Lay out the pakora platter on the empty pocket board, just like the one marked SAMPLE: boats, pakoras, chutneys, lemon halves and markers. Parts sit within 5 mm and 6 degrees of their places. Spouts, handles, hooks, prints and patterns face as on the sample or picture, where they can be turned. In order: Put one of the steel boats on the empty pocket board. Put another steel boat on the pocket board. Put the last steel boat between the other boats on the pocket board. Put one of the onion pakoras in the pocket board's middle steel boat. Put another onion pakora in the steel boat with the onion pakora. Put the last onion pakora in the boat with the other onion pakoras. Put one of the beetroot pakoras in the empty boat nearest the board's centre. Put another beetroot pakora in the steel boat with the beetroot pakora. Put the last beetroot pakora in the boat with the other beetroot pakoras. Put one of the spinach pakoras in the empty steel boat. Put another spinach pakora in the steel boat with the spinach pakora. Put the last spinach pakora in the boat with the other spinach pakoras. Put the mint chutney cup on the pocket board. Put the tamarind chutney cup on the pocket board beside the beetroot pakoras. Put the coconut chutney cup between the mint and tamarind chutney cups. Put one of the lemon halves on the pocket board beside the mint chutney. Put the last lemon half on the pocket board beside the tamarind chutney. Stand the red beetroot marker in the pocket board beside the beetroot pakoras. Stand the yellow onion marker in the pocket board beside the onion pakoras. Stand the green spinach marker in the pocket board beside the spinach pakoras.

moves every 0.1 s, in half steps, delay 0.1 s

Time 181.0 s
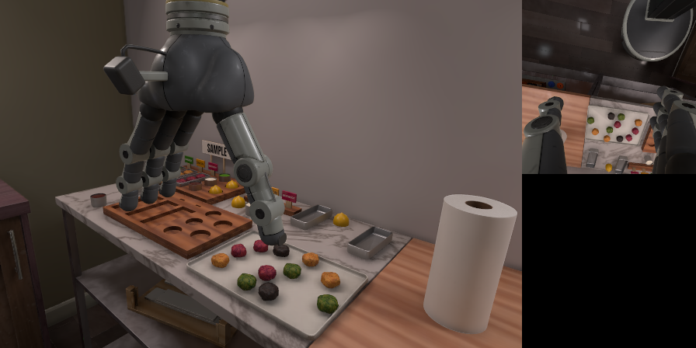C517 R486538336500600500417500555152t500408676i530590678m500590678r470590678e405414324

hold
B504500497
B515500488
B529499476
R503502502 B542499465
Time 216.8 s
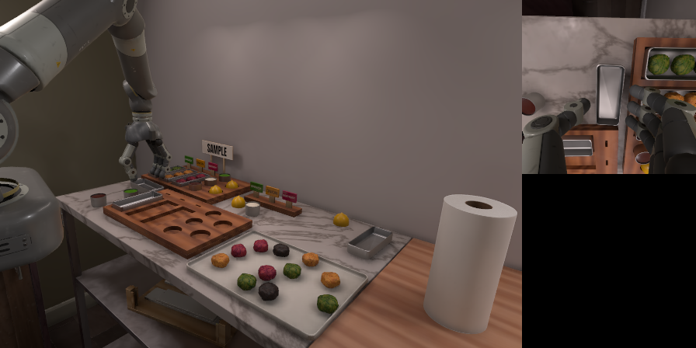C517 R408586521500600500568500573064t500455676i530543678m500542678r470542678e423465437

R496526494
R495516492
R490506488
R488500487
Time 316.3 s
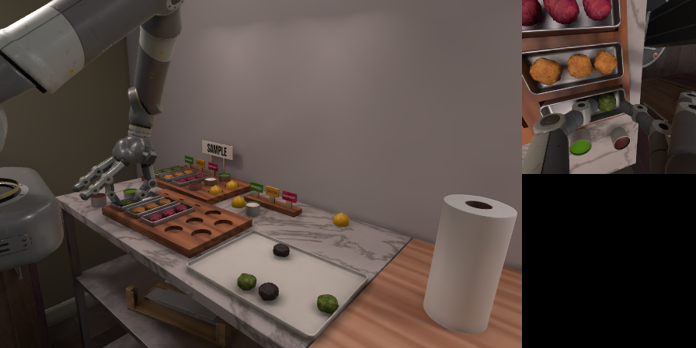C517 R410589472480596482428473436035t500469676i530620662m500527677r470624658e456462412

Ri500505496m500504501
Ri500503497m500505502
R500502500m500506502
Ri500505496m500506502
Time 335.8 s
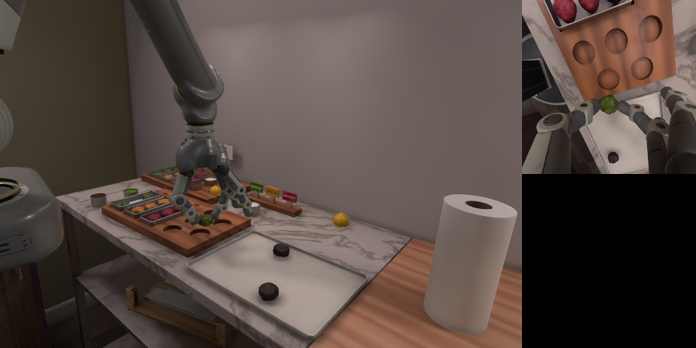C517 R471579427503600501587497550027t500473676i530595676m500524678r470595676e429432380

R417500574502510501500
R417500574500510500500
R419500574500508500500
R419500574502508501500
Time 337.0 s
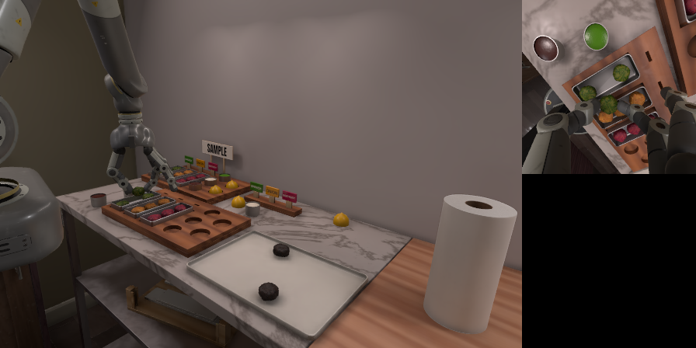C517 R416581476503600500595497530027t500473676i530595676m500524678r470595676e415439409

R484512513
hold
R501500498
hold
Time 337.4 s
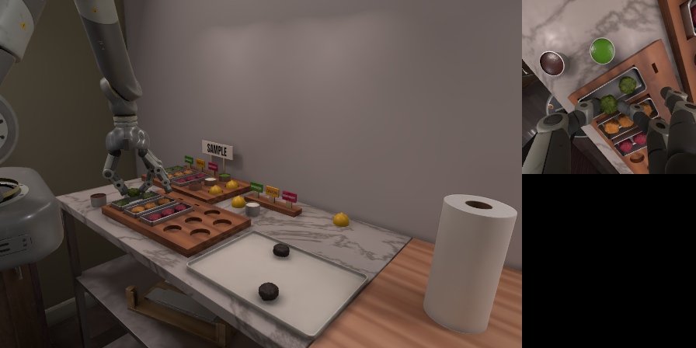C517 R414583478503600500596497529027t500473676i530595676m500524678r470595676e414440412

hold
hold
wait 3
R503506510t500507498m500491498
R506514517t500506498m500492498
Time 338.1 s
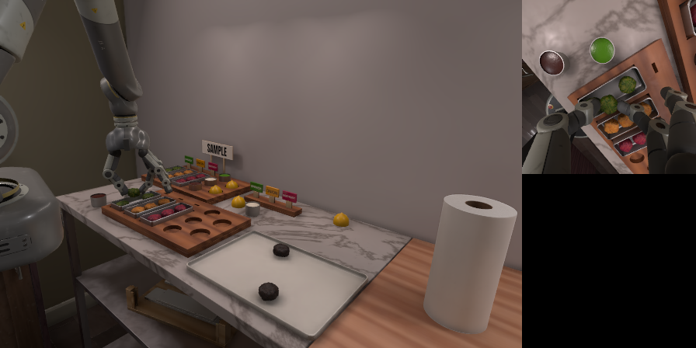C517 R414583478503600501596497529027t500473676i530595676m500524678r470595676e414440411

R506522513m500493498
R502524505t500505498
R500516500i500502499m500493498r500502499
Ri500503499r500503499
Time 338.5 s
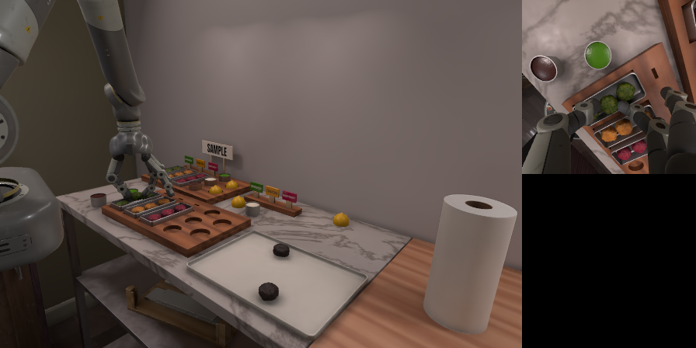C517 R415587481503600500596497529028t500473676i530595676m500525678r470595676e416443416

Rt500504499i500504498m500493498r500504498
Rt500503499i500504498m500494498r500504498
Rt500502500m500496499
Rt500501500i500499500m500498500r500499500
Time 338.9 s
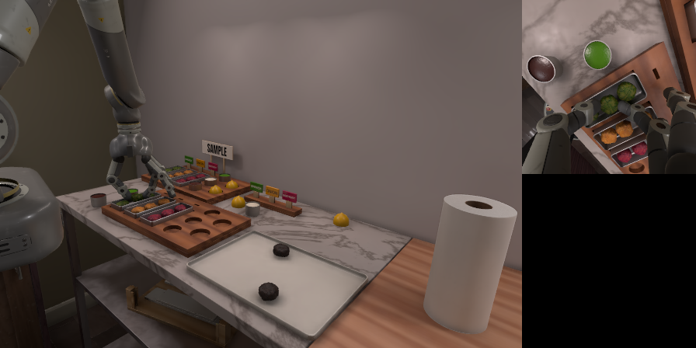C517 R415588480503600501596497529028t500474675i530599674m500525678r470599674e416443416

R500498500t500499500i500498501m500501500r500498501
Rt500498500m500502500
R500494500t500496500m500503500
R500474500
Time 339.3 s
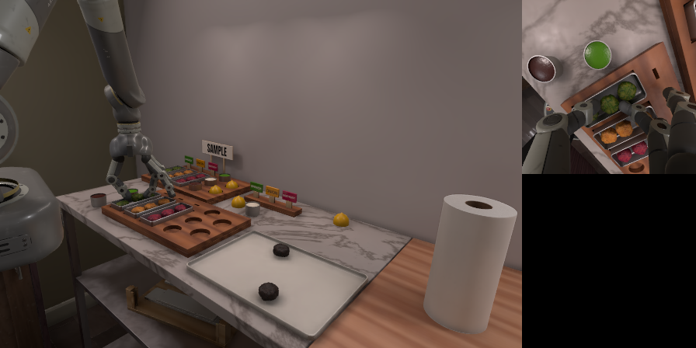C517 R415587480503600501596497529032t500473675i530598675m500528679r470598675e416443416

R497452501500498500500t500496500m500502500e503482469
R491442512500488500500t500490500i500513493m500509499r500513493e502484471
R486448527499476502500i500517490r500517490e499492487
R477468538499466502500i500516490r500516490e502504507
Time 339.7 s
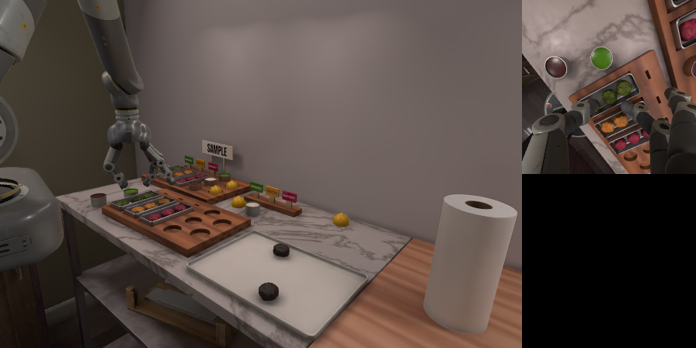C517 R413577482503600501594497535044t500466676i530604672m500533678r470604672e416440411

R476490542500462500500i500515489r500515489
R476500542500462500500t500498500i500511492r500511492
R474502541499462502500i500508494r500508494
R476510540500462500500
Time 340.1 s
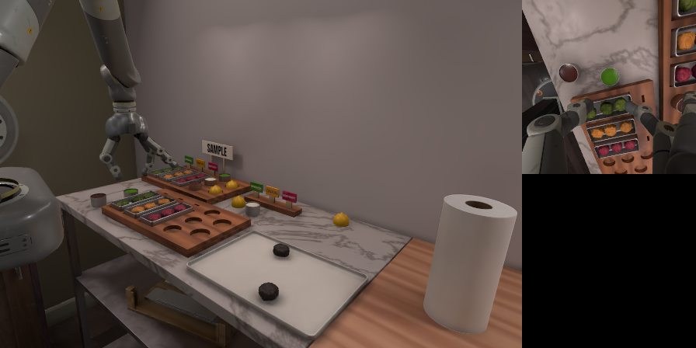C517 R408575492502600501580498560053t500461676i530622659m500538678r470622659e416442414

R479520539500466500500i500501499r500501499
R483532528502476501500
R493538514502486501500i500502498r500502498
R498524506
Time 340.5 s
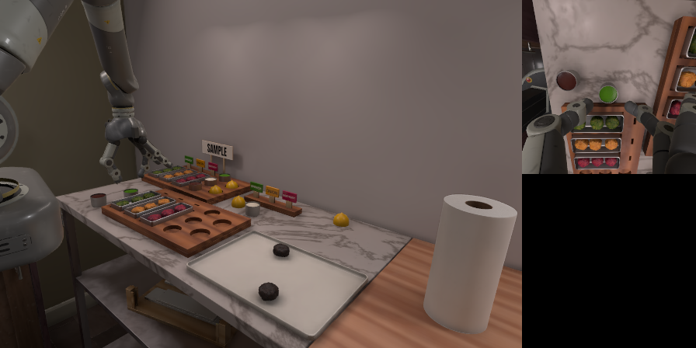C517 R404580499501600502564498577054t500461676i530623659m500538678r470623659e418447422

hold
hold
hold
hold
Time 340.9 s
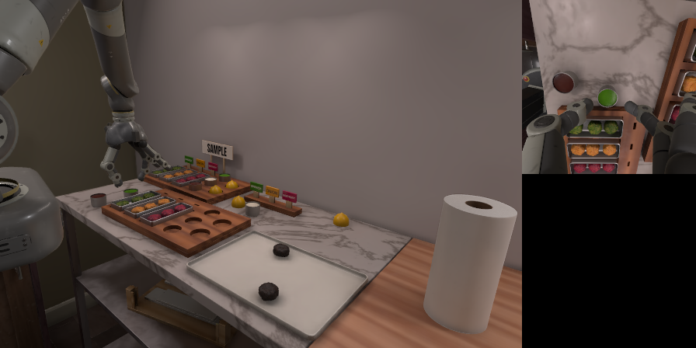C517 R404582499501600502563498577054t500461676i530623659m500538678r470623659e418449424

R501520496
R503540493
R502546494
R501540498501500498500t500504500i500502498m500496500r500502498
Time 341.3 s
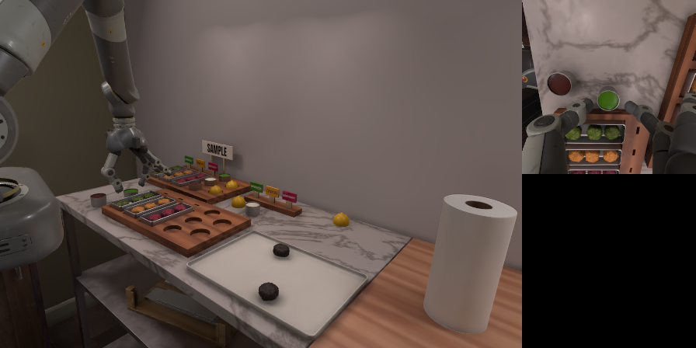C517 R404588498501600502563498577054t500461676i530623659m500538678r470623659e418451425

R500524500t500512500m500488500
Rm500488500
R500500500t500511500m500489500
Rt500505498i500501499m500491497r500501499
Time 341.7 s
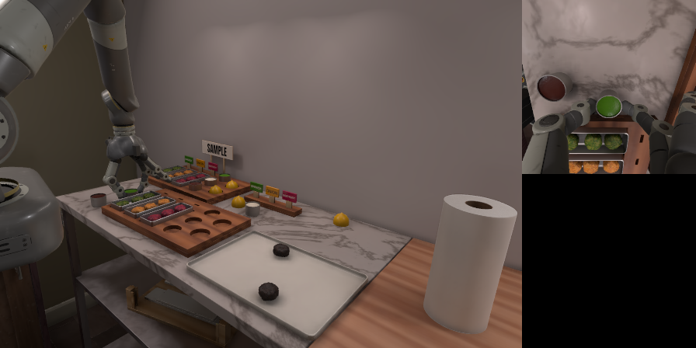C517 R404592498502600502563497577039t500468676i530622659m500530679r470622659e418453428

Rt500515494i500498501m500475490r500498501
Rt500524490i500495504m500462482r500495504
Rt500525490i500493506r500493506
Rt500527490i500494504m500461482r500494504
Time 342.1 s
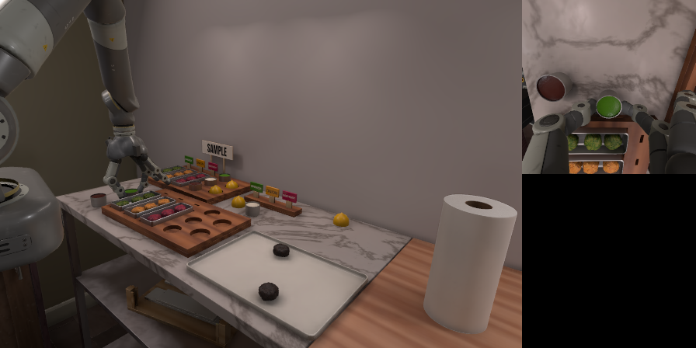C517 R404592498502600502563497577036t500469675i530615665m500528678r470615665e418453428

Ri500495503r500495503
Ri500496503r500496503
Ri500493504r500493505
R500496500
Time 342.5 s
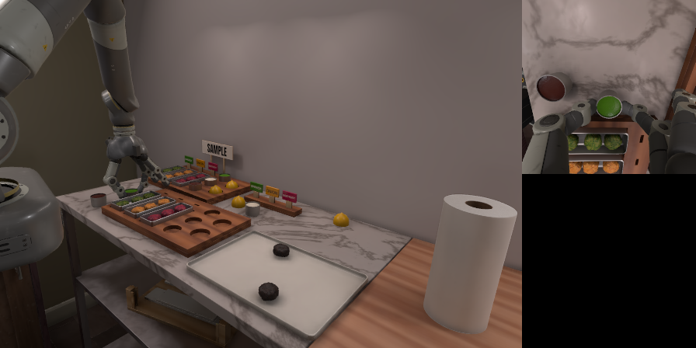C517 R404592498502600502563497577036t500469675i530610669m500528678r470610669e418453428

Ri500497502r500499500
Ri500496502
hold
Ri500498501
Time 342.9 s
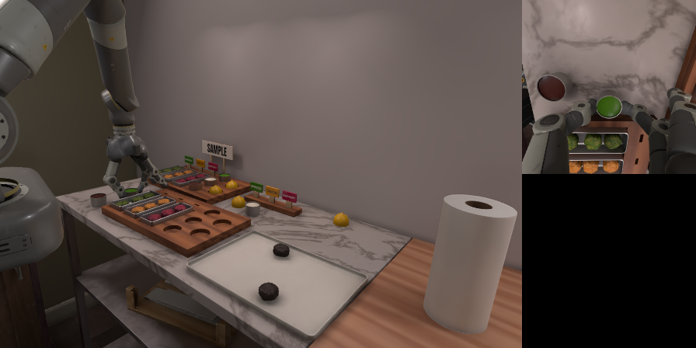C517 R404592498502600502563497577036t500469675i530601674m500528678r470602674e418453428

R501486498i500497501
R501466498
R514446492
R537432482500498500500i500496501
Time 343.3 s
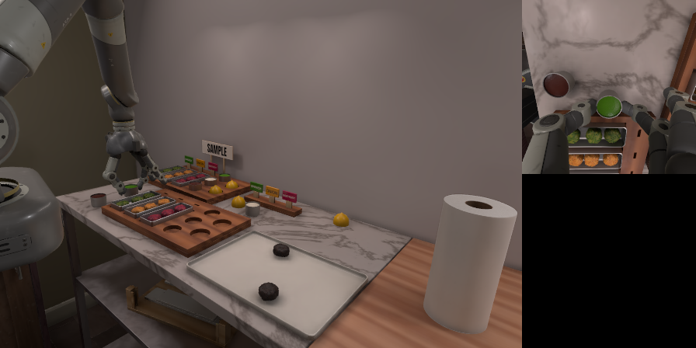C517 R404587498502600502563497577036t500469675i530598675m500528678r470602674e418451426

R561438467500496500500
R578462457499494502500
R590484455497494501500
R594496454498494499500
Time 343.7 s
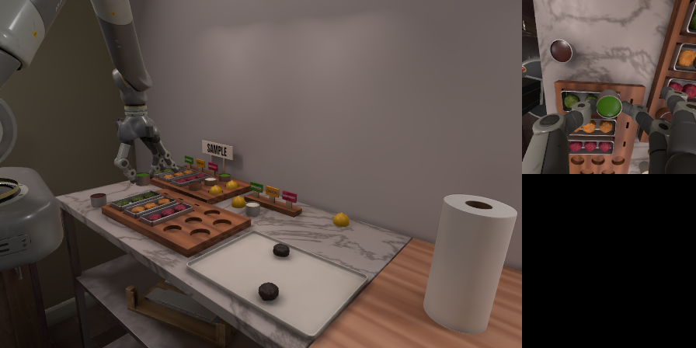C517 R419577491501600503560497580036t500469675i530595676m500528678r470602674e422444415

R592498453498492499500e537492463
R590498453500492500500
R592498453500494500500
R592498453498494499500
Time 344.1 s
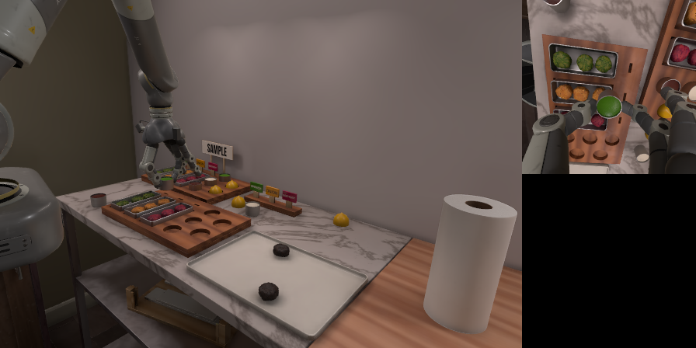C517 R442576479501600503555497583036t500469675i530595676m500528678r470602674e431441404

R591500451498494499500
R593502451500494500500
R590506455500494500500
R584516457499494497500
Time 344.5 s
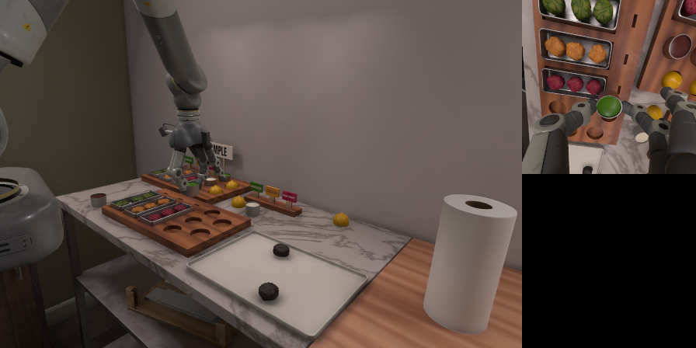C517 R462577469501600502551497586036t500469675i530595676m500528678r470602674e438441398

R566526465499496497500
R540532479500498500500
R518526492
R505512498
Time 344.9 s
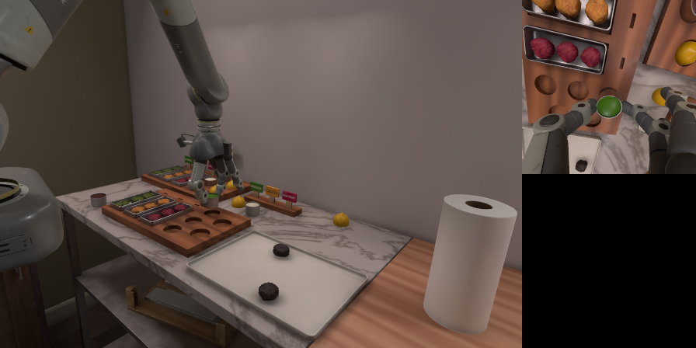C517 R472583463501600502549498587036t500469675i530595676m500528678r470602674e443444397

hold
hold
hold
hold
hold
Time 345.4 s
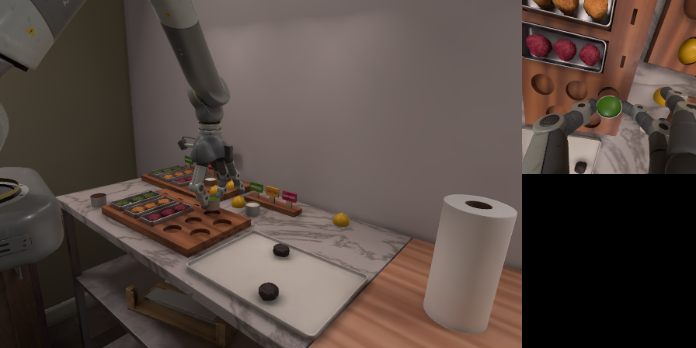C517 R472584463501600502549498587036t500469675i530595676m500528678r470602674e444445397

R503506499505500508500
R505516498511498517500
R508516496509500516500
R505510498507500511500
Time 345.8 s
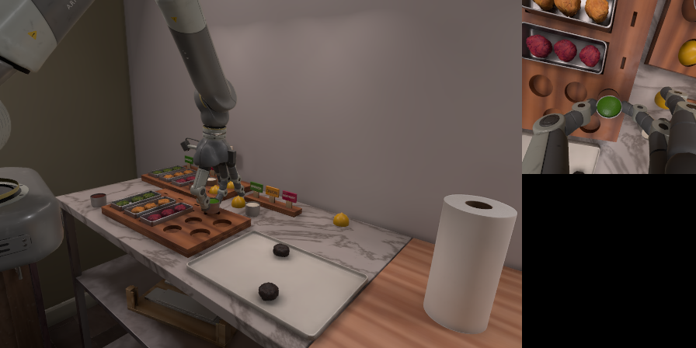C517 R473586463494600506549497587036t500469675i530595676m500528678r470602674e448446395

R503506499
R505504498501500498500
R501506498495500492500
R493508502490500486500
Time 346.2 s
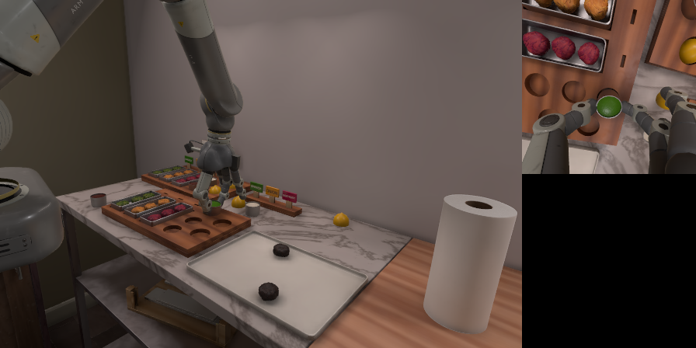C517 R473588463493600507549497587036t500469675i530595676m500528678r470602674e451448395

R492506504493500485500
R496502505495500490500
R497500501496500494500
hold
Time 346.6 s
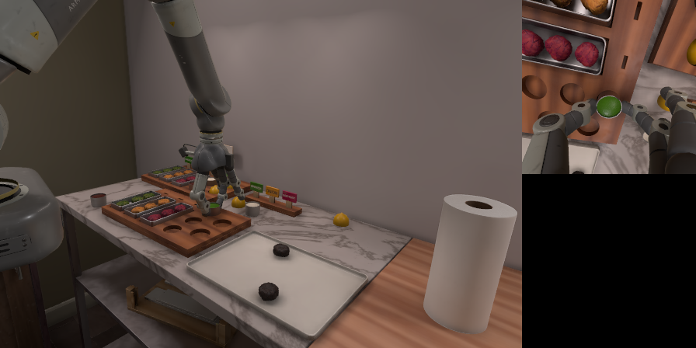C517 R472589463501600503549497587036t500469675i530595676m500528678r470602674e447447399

hold
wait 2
R500498500
R500500500
hold
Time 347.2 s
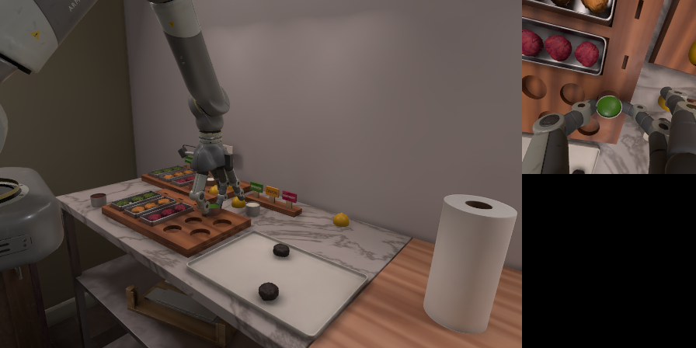C517 R472589463501600502549497587036t500469675i530595676m500528678r470602674e446447400

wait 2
Rt500514496m500479493r500503498
Rt500499500m500499500r500501500
Rt500498500m500501500
Rt500497500m500502500
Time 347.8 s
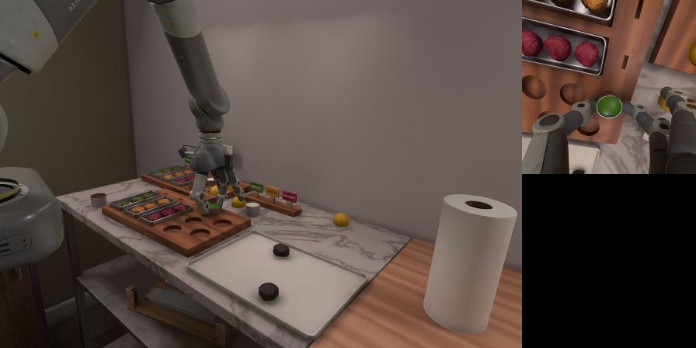C517 R472589463501600502549498587039t500468675i530595676m500530678r470601674e446447400

Rt500497500m500502500
R501494498i500502499m500503500
R499478497t500498500i500505498r500504498
R494460500t500503501i500530481m500495500r500522483
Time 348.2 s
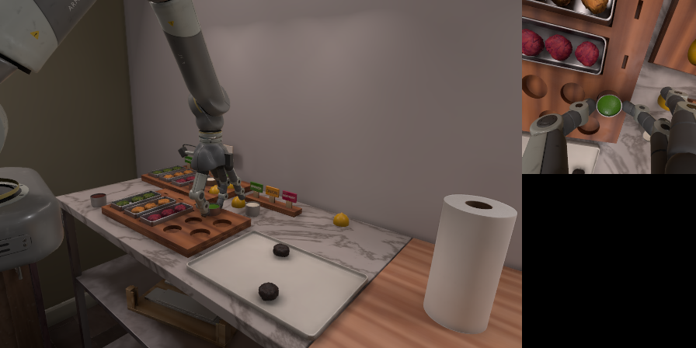C517 R472588463501600502549498587044t500465675i530596675m500533678r470603674e446447400

R468450505500492500500t500511501i500528482m500488500e477474476
R438454507499482502500t500511500m500488500e467472479
R416470507497476501500m500493500e460476492
R404486511497474501500t500507498i500499500m500489497r500505495e463484501
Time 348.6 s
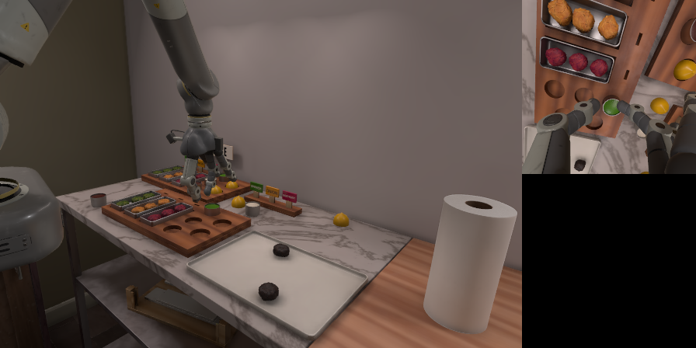C517 R463578464501600502541498591026t500474676i530623658m500523678r470618663e440441395

R401496512497472501500t500503500i500501499m500496500r500506495e469488508
R404502511497472501500t500505498i500500501m500492497r500505495e472492511
R404506511499474502500t500513495i500496504m500481492r500502498e475496514
R410508511499476502500t500501500i500501500m500498500r500503497e481498516
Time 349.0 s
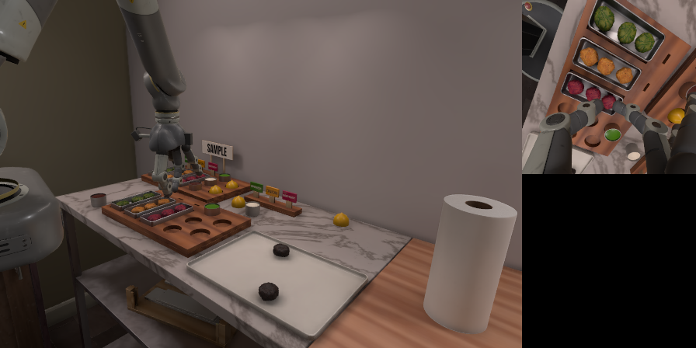C517 R441578467501600501521499598012t500479675i530625657m500514676r470622659e433438397

R436512506499482502500t500506499i500498501m500492498r500498502e491502518
R461518502499490502500t500496503i500504497m500512505r500503498e500506517
R482514502500496500500
R495504502500498500500t500496502
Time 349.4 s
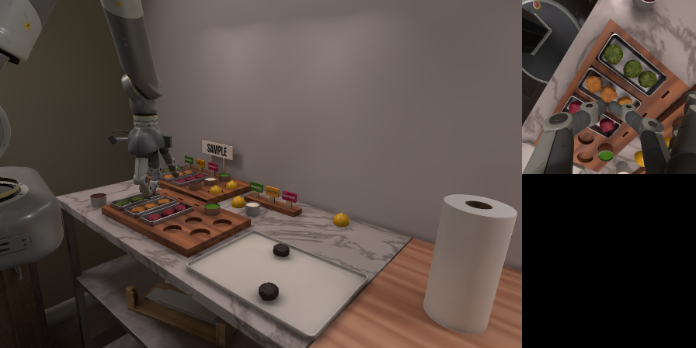C517 R429581468500600500509500600009t500482675i530624658m500514677r470624658e430439401

hold
R503500499
hold
hold
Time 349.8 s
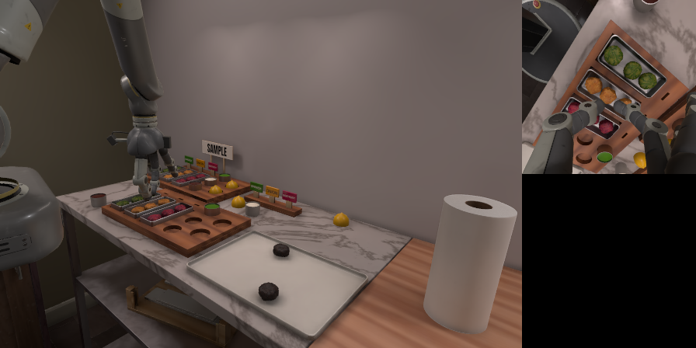C517 R429581468500600500509500600014t500480676i530624657m500518678r470624657e430439401

hold
R500510500
R499520497
R499522497
R500518500500502500500
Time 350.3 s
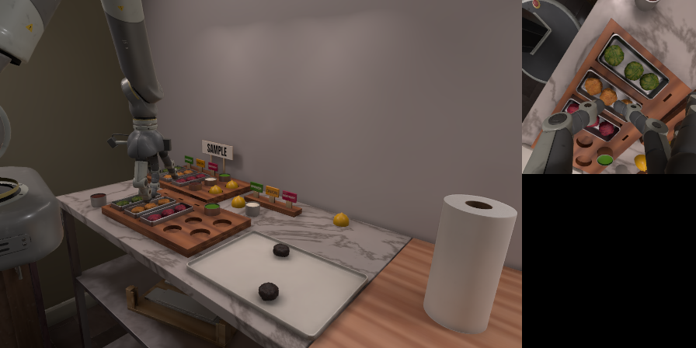C517 R428584468500600500509500600015t500480676i530624657m500518678r470624657e431440403

R501516498
R500512500
R501506503
R502502505
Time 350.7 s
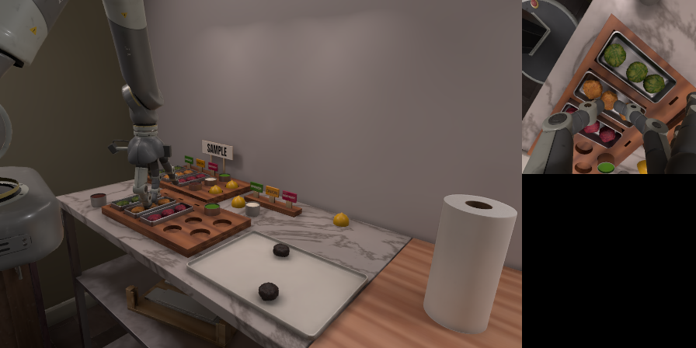C517 R429587468500600500510500600015t500480676i530624657m500518678r470624657e432441405

R502500505
R502500505
hold
hold
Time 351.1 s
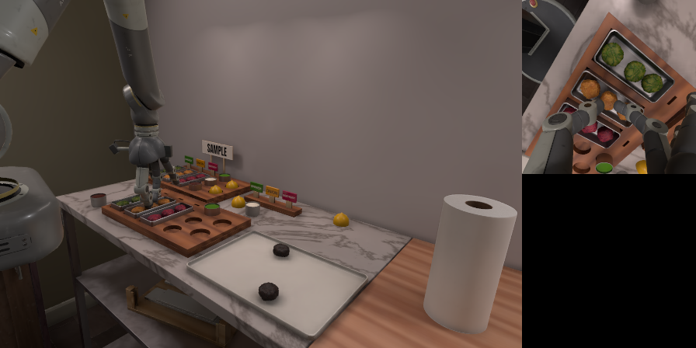C517 R429587469500600500510500600015t500480676i530624657m500518678r470624657e432442405

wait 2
Rt500499500
R500498500
R500486500
R500474500
R500470500
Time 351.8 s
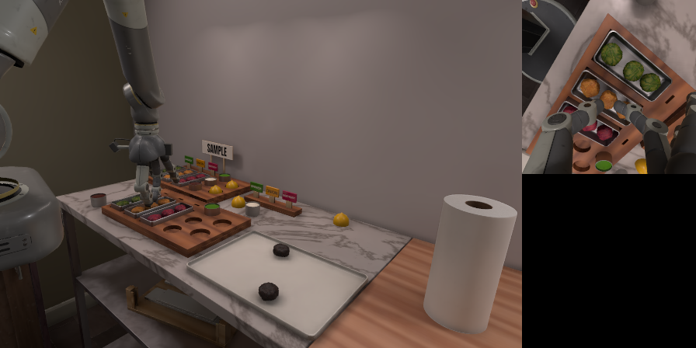C517 R429585469500600500510500600016t500479676i530624657m500518678r470624657e432441405

R500476500
R500488500
hold
hold
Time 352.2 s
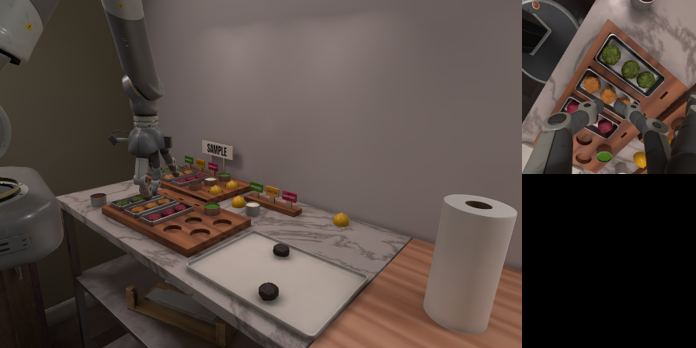C517 R429581469500600500510500600016t500479676i530624657m500518678r470625657e430439402

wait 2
R488492504500506500500
R472484511498516499500t500496500m500505500
R455486517497526497500t500487500m500513500
R445494520497532497500t500482500m500518500
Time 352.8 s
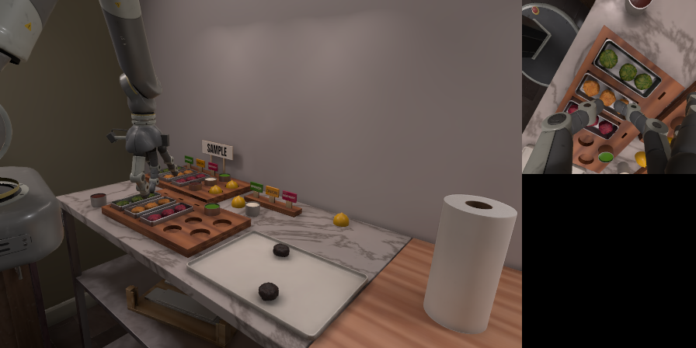C517 R426579470500600500515500599017t500479676i530624657m500519678r470625657e428439402

R442498523498534495500m500515500
R440498523498536495500
R440500523498536495500
R440500523498536495500
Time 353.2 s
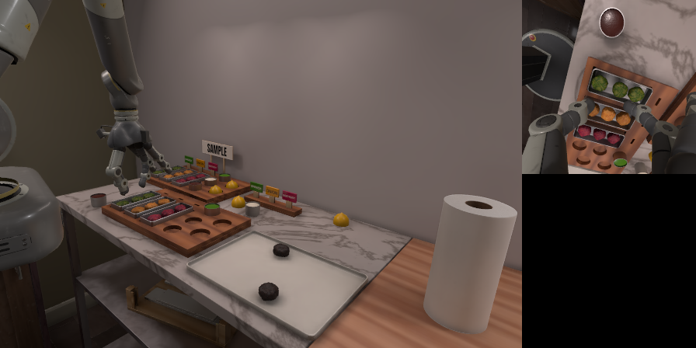C517 R414578475503600497540502591051t500462676i530624657m500536678r470625657e421439408

R440500523498534495500
R438498524498534495500
R438500524498536495500
R440502523498536495500
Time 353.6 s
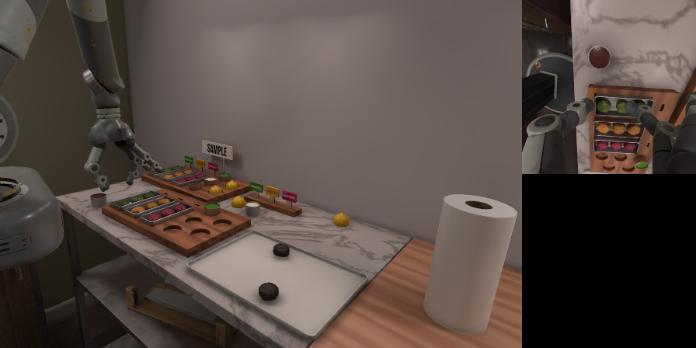C517 R400578480506600493564501577054t500461676i530624657m500538678r470625657e413441415

R442504523500534494500
R445508520500532494500
R458514516500524496500
R475518510499514497500
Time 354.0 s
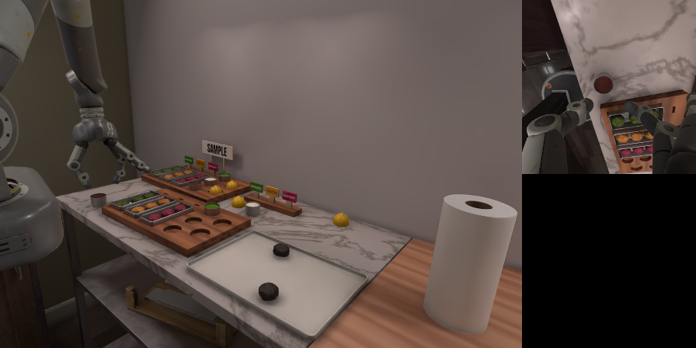C517 R387579485509599490582498557054t500461676i530624657m500538678r470625657e405445421

R488512504501506498500
hold
hold
hold
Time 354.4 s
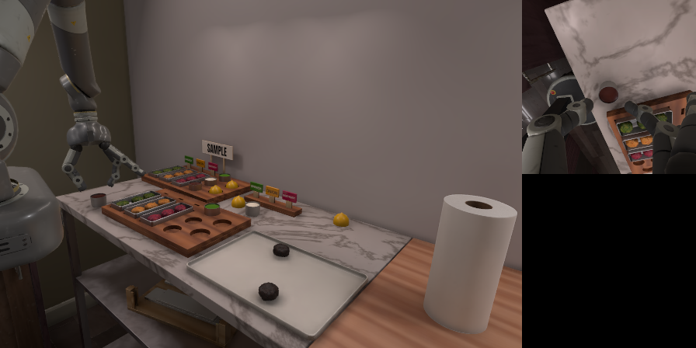C517 R384582486510599489586497551054t500461676i530624657m500538678r470625657e403447425

hold
R500500500
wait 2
R499520502e510512512
R499540502499502502500e511522523
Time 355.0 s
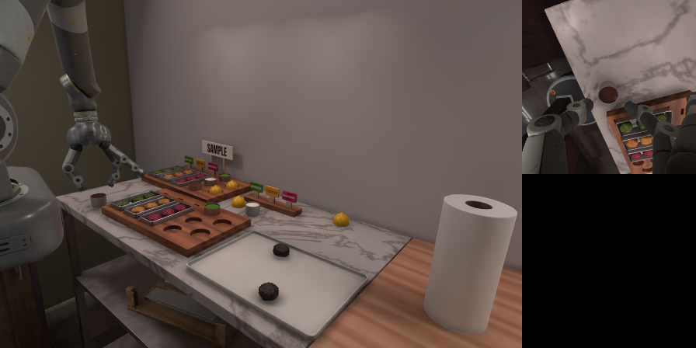C517 R384582486510599490586497552054t500461676i530624657m500538678r470625657e403447425

R499546502
R500540500t500504500m500496500
R501524498t500512500m500488500
R501508498t500512500m500488500
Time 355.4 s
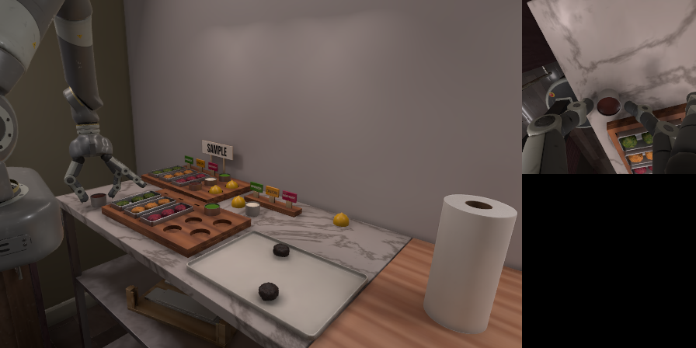C517 R384592486509599489586498551050t500462676i530624657m500536678r470625657e404452430

Rt500508500m500493500
R500500500t500505498i500498502m500491497r500498501
Rt500514494i500493506m500475490r500495504
Rt500524490m500462482r500493506
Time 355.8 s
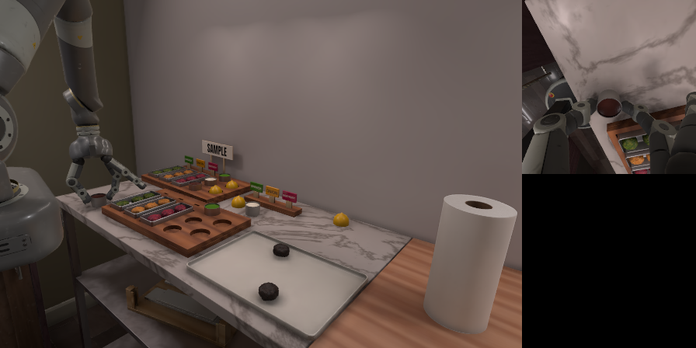C517 R384592486509599489586498551039t500468676i530624658m500530678r470623658e404452430

Ri500492506r500492506
Rt500527490i500492506m500461483r500492506
Ri500492506r500492506
Ri500492505r500492505
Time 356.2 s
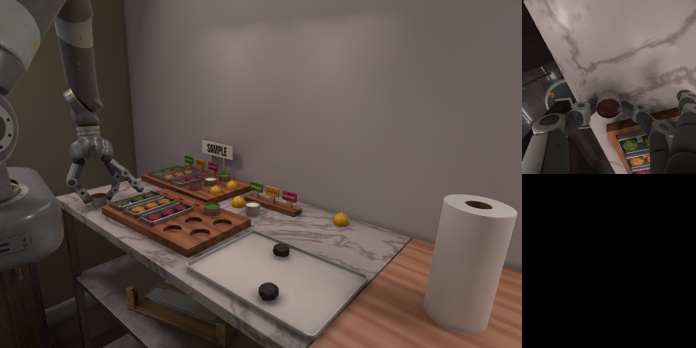C517 R384592486509599489586498551036t500469675i530614666m500528677r470614665e404452430

Ri500492505r500492505
R500496500i500492505r500492505
Ri500492505r500492505
Ri500492504r500492504
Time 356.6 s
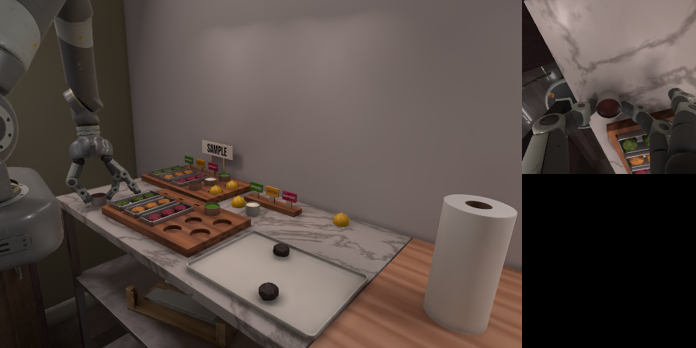C517 R384592486509599489586498551036t500469675i530604672m500528677r470604672e404452430

hold
Rr500495502
R501486498i500496501r500496502
R503462497
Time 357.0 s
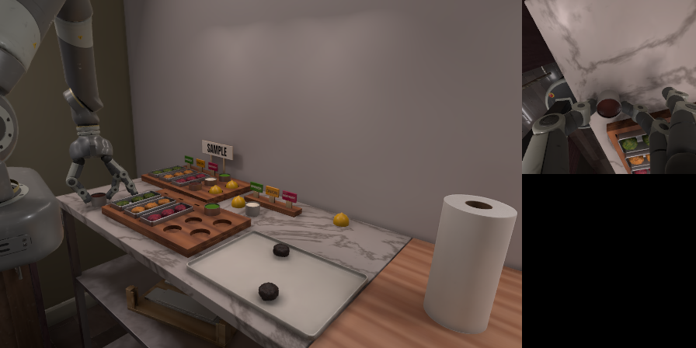C517 R384592486509599489586498551036t500469675i530597675m500528677r470597675e404452430

R517440489500504500500
R538430472500508500500
R562442455500514500500
R579466442500518500500
